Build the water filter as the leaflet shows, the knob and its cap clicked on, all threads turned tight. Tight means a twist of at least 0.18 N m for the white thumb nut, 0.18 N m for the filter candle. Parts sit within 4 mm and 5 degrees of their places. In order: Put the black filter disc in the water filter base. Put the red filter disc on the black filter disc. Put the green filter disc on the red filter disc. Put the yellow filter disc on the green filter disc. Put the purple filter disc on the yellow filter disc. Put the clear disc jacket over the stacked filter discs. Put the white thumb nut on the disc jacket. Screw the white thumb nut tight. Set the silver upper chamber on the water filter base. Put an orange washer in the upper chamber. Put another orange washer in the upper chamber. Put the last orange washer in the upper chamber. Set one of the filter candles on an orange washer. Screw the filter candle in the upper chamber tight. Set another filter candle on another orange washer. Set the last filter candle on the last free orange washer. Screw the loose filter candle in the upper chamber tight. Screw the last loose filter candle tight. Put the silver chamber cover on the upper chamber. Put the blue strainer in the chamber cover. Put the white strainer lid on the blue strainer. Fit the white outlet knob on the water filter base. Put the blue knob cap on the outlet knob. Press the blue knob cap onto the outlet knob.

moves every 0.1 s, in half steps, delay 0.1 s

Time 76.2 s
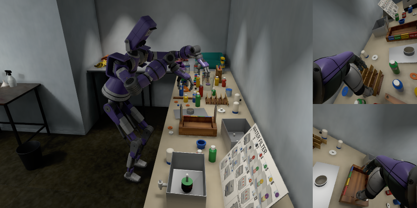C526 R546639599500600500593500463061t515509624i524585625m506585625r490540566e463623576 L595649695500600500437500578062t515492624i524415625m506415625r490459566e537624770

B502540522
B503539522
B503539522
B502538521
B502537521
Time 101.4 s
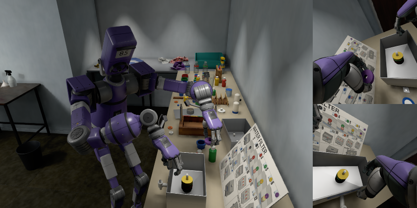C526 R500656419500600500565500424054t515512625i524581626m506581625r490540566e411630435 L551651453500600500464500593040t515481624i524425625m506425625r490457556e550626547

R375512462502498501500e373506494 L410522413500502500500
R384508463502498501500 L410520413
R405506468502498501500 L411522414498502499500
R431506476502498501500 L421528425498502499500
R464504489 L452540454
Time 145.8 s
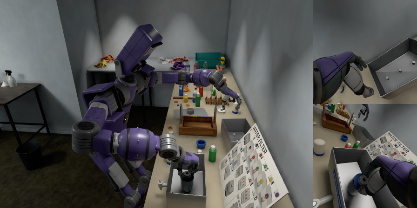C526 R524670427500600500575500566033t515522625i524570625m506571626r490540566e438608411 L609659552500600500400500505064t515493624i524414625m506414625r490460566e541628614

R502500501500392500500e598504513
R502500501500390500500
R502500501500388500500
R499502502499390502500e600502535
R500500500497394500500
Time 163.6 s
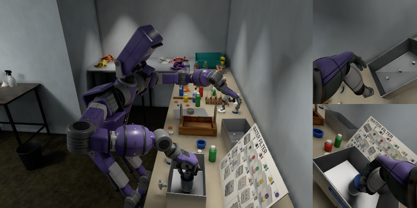C526 R524671427500600500600500497022t515529624i523565625m506566625r490542557e428608411 L609659553500600500400500505064t515493624i524414625m506414625r490460566e541628614

R501500498500584500500r500501499
R501500498500594500500
R501500498500604500500
R501500498500610500500
R501500498500614500500e611490516
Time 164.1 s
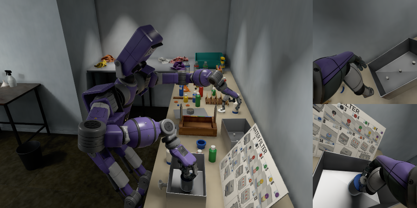C526 R525671427500600500560500420022t515529624i523565625m506566625r490543556e444607411 L609659553500600500400500505064t515493624i524414625m506414625r490460566e541628614

R501500498500616500500
R501498498499616502500e606500530
R500500500499616502500e600488538
R500500500499616502500e588462545
R498500499500614500500e576460545
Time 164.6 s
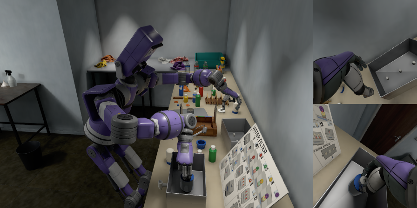C526 R525671427500600500460500408022t515529624i523565625m506566625r490543556e470603420 L609659552500600500400500505064t515493624i524414625m506414625r490460566e541629614

R498500499500600500500e555474536
R500498500500554500500
R500498500500516500500
Rt501517495i499492498m500491497
Rt500513497i500495499m500493498
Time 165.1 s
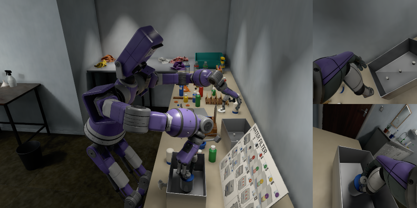C526 R525671427500600500423500436022t515529624i524565625m506566625r490543556e477600425 L609659552500600500400500505064t515493624i524414625m506414625r490460566e541629614

R500500500500498500500t500508498i500497499m500496499
Rt500501500i500499500m500499500
R500500500500496500500t500499500i499500500m500500499
R500500500500492500500t500499500i499501500m500501500
R500500500500474500500t500498500i499502500m500502500
R500500500500434500500t500498500i500503500m500503500e473482486
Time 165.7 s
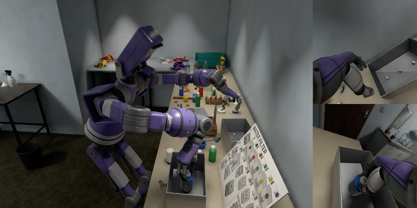C526 R525671427500600499427500432025t515526624i523567625m506567626r490543556e476600424 L609659553500600500400500505064t515493624i524414625m506414625r490460566e541629614

R498500499500402500500t500497500i500503500m500503500
R497500500500390500500i500501500e439482472
R497502500500390500500i500501500r500499504
R500498500500390500500r500499505
R499502502500388500500r500499505
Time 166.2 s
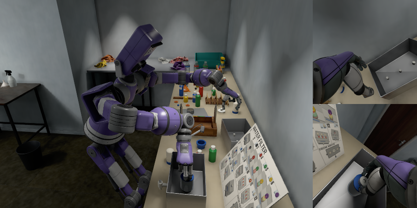C526 R525671427500600500509500400031t515524624i523570625m506570626r490542558e458597416 L609659553500600500400500505064t515493624i524414625m506414625r490460566e541628614

R500498500501388498500i500501500r500499505e382538466
R498500499500392500500r500499505
R498500496500396500500
R500498497501404498500
R500500497501412498500r500500501
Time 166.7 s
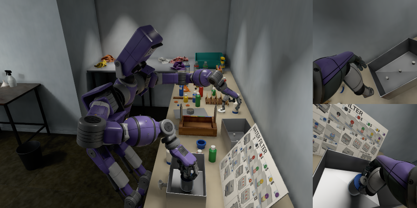C526 R524671427499600499589500455032t515523624i523571625m506570626r490541565e433605411 L609659552500600500400500505064t515493624i524414625m506414625r490460566e541628614

R501500496501420498500
R502500497502426501500
R502500497500428500500
R501500498500428500500e514514498 Le500498500
R500500497500428500500
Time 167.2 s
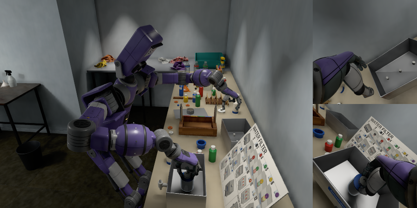C526 R525671427500600500597500525032t515523624i523571625m506570626r490541566e430608411 L609659553500600500400500505064t515493624i524414625m506414625r490460566e541628614

R501500498500418500500
R502500501500408500500
R502500501500400500500
R502500501500392500500e597504512
R502500501500388500500
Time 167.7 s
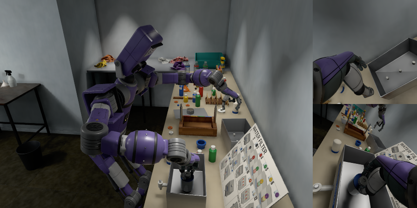C526 R525671427500600500546500589032t515523624i523571625m506570626r490541566e448610412 L609659553500600500400500505064t515493624i524414625m506414625r490460566e541628614

R502500501500388500500e604502529
R500502500499386502500
R500500500497390500500e592498540
R500500500499416502500
R500500500498460503500
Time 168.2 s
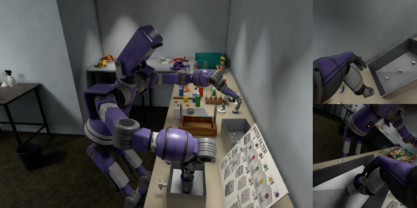C526 R525671427501600502449499586032t515523624i523571625m506570626r490541566e472611420 L609659553500600500400500505064t515493624i524414625m506414625r490460566e541628614

hold
hold
hold
R500500500498500499500
Rt500503500i500497500m500496500
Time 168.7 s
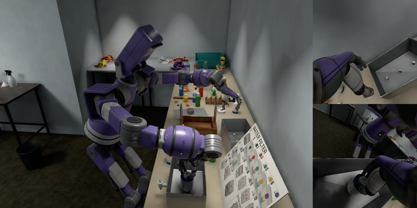C526 R525671427499600501442499581032t515523624i523571625m506570626r490541566e473611421 L609659553500600500400500505064t515493624i524414625m506414625r490460566e541628614

R500500497500502500500t500509500i500492500m500494500
R501500498500506500500t500510500i500489500
R500500500500514500500t500505500i500498500m500494500
R500500500500528500500t501508497i499496498m500495497
R500502500500560500500t503523492i498490496m500488495r500500498e454498478
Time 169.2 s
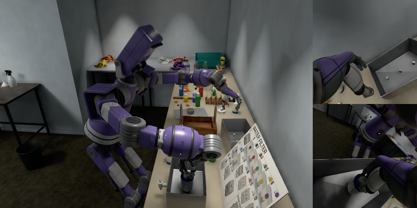C526 R525671427500600500448500586024t514527625i524566626m506566626r490541566e471611420 L609659553500600500400500505064t515493624i524414625m506414625r490460566e541628614

R500500500500590500500t505536484i497482494m499483491r500500497
R498498499501608498500t503528489i498486496m499487494e402494463
R498498499501608498500r500500497
R500498500501606498500r500500497
R500498500501606498500t504530487i498484494m500485493e398492485
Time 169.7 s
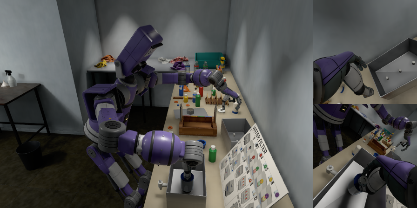C526 R525671427500600500531500595021t515530624i524566625m505565625r490541562e447610411 L609659552500600500400500505064t515493624i524414625m506414625r490460566e541628614

R500498500501602498500t503528489i498485495m501486494r500501497
R500498500500596500500t504532486i498483494m500484493
R500498500500588500500t504535484i497482493m500483492r500501497
R502498501501578498500
R502498501501574498500r500501498
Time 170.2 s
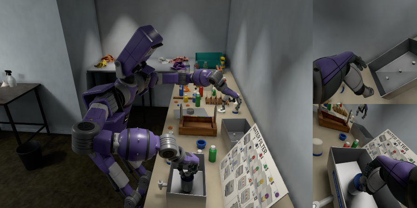C526 R524671427499600499593501536020t515530624i524566625m506565625r490542558e430609411 L609659553500600500400500505064t515493624i524414625m506414625r490460566e541628614

R502496501501564498500
R502496501501554498500
R503496500500550500500
R503498500500548500500
R503498500500546500500
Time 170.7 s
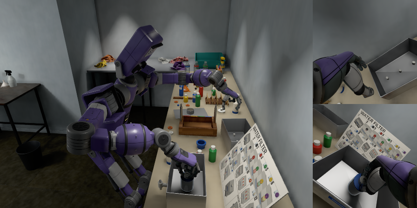C526 R524671427500600500599500483020t514529624i524565625m506565625r490543556e429609411 L609659552500600500400500505064t515493624i524414625m506414625r490460566e541628614

R503496500500546500500
R503496500500548500500
R503498500500548500500
R503496500500546500500
R503496500499548502500e545488502
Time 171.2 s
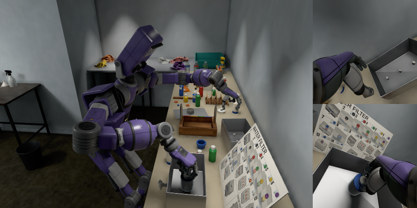C526 R524671427501600501582500443020t514529624i524565625m506565625r490543556e436608411 L609659552500600500400500505064t515493624i524414625m506414625r490460566e541628614

R503498500499548502500
R503496500499548502500
R501496498500548500500
R501498498500546500500e548490509
R501496498499548502500t507536483
